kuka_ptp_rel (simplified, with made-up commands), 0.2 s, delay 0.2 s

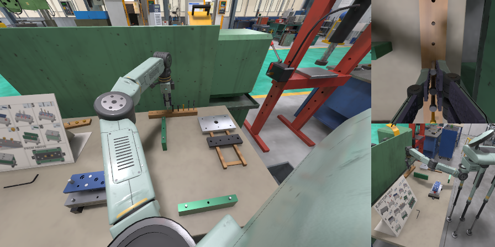R joints 2 107 96 52 73 96 -116, 804 -321 87, -1 0 -100, 88 -47 0, 8. Torso joints 619. Base. Camera 224 -48 504, 61 -42 -67, -57 -82 0

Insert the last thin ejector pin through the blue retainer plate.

PTP_REL {A1 -0.09, A2 1.52, A3 -0.67, A4 -0.57, A5 -0.70, A6 1.62, A7 0.31}
GRIP(5.5)
